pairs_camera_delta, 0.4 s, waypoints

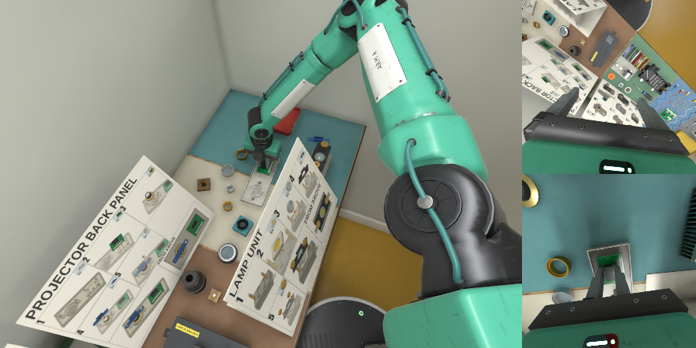R 10 -37 974, 6 52 85, 94 26 -22, 20. L -236 269 300, 6 50 86, 8 86 -51, 110. Base. Camera 853, -6 -50 -86

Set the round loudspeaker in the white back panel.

R: position x=-7 y=-34 z=-32 rotation rx=+0.2 ry=+0.1 rz=+0.0 | L: position x=+0 y=+0 z=+0 rotation rx=+0.1 ry=-0.1 rz=+0.0 | base forward=+0 left=+0 turn_left=+0.0
